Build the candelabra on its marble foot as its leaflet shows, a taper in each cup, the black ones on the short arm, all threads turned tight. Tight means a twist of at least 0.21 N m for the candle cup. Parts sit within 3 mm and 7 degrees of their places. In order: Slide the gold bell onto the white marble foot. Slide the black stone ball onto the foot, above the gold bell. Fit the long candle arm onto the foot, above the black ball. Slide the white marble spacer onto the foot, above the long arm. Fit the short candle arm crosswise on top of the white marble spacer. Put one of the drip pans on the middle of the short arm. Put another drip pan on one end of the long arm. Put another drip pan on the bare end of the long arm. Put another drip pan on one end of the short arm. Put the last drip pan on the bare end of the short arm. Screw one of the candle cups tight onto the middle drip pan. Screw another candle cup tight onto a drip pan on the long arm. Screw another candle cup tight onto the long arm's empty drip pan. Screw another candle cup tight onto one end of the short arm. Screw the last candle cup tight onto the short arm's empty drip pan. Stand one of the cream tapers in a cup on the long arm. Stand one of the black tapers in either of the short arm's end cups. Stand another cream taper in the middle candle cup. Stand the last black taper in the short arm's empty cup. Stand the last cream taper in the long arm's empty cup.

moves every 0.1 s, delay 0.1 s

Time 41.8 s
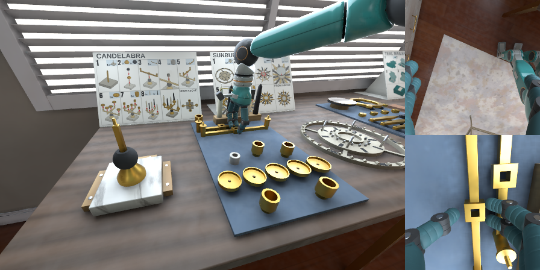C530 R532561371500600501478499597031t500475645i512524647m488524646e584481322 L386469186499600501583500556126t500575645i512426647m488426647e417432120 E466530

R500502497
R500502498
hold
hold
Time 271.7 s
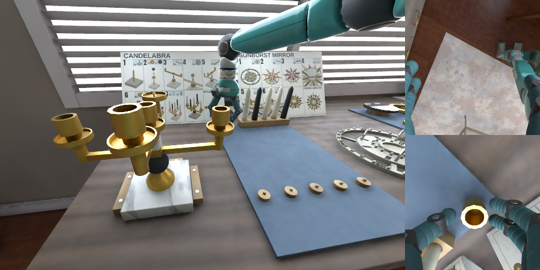C530 R524562376500600500418500557040t500471645i512528646m488528646e571485321 L388473181499600501583500556126t500575645i512426647m488426647e420435116 E466530

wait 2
Rt500508500i500492500m500492500
Rt500511500i500489500m500488500
Rt500511500i500489500m500488500
Rt500502500i500499500m500499500
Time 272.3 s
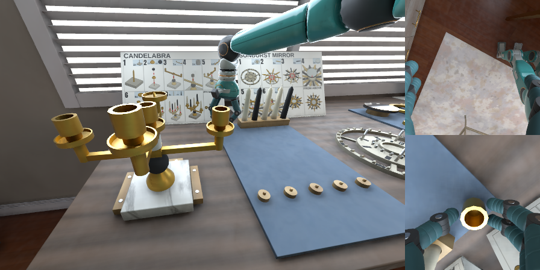C530 R524562376500600500418500557029t500476645i512523646m488523647e570485321 L388473181499600501583500556126t500575645i512426647m488426647e420435116 E466530

Rt500510496i500493497m500493497
Rt500522490i500484494m500484493
Rt500529485i500477491m500477490
Ri500478491
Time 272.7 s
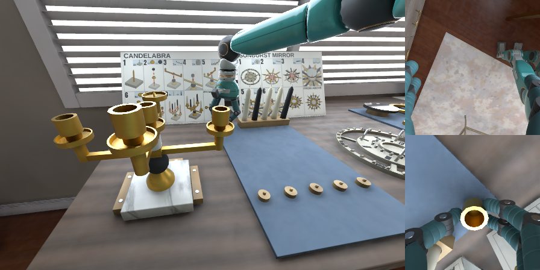C530 R524562376500600500418500557023t500480645i512520646m488520646e570485321 L388473181499600501583500556126t500575645i512426647m488426647e420435116 E466530

R500496500t500528485i500476490m500476490
R500490500500499500500t500528486
R497484498500495500500
R493480492500489500500
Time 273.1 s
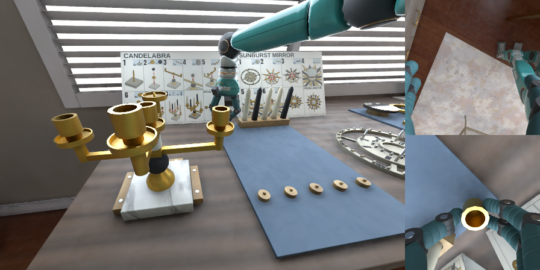C530 R524560376500600500417500556022t500481644i512520646m488520646e571484321 L388473181499600501583500556126t500575645i512426647m488426647e420435116 E466530

R487477487500484500500
R484477483500481500500
R481477481499481500500
R481477480499481499500
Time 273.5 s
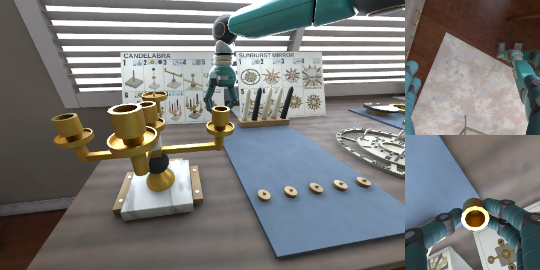C530 R518550370500600500406500534022t500481644i512520646m488520646e573480322 L388473181499600501583500556126t500575645i512426647m488426647e420435116 E466530

R481477480500481499500
R481477480500481500500
R481478480500481500500e496488502
R481478481500481500500e494487502
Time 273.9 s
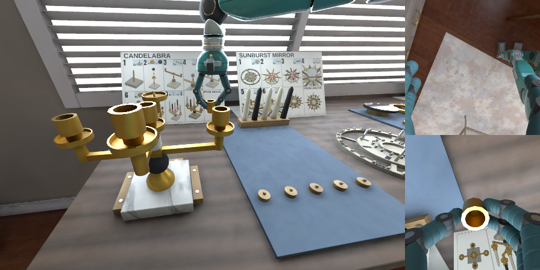C530 R509540361500600501400500506022t500481644i512520646m488520646e572476322 L388473181499600501583500556126t500575645i512426647m488426647e420435116 E466530

R481478480499481500500
R481477480499481500500
R481478480499481500500
R481477480500481500500
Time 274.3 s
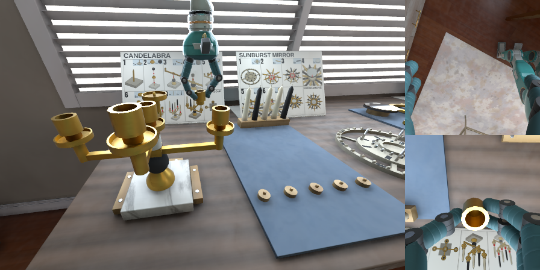C530 R501530353501600500403501477022t500481644i512520646m488520646e569471323 L388473181499600501583500556126t500575645i512426647m488426647e420435116 E466530

R481477480500481500500
R480478480500481500500
R481478481500481500500
R481477481500481500500
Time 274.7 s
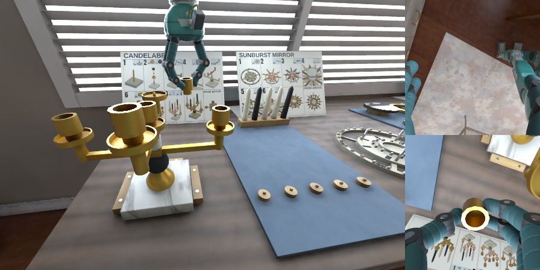C530 R492520344500600501413501450022t500481644i512520646m488520646e564467324 L388473181499600501583500556126t500575645i512426647m488426647e420435116 E466530

R481477480499481500500
R481478480499481500500
R481478480500481500500
R481479480500481500500e482487498
